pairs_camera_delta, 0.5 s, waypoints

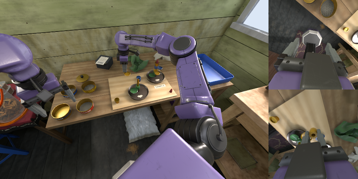R -67 -147 734, -1 64 77, -4 -77 64, 28. L -288 59 390, -1 65 76, 77 -48 42, 94. Camera 604, 1 -65 -76

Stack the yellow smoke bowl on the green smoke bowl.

R: position x=+81 y=+33 z=-90 rotation rx=-0.4 ry=+10.3 rz=+11.4 grip=-28 | L: position x=+0 y=+0 z=+0 rotation rx=+0.1 ry=+0.0 rz=+0.0
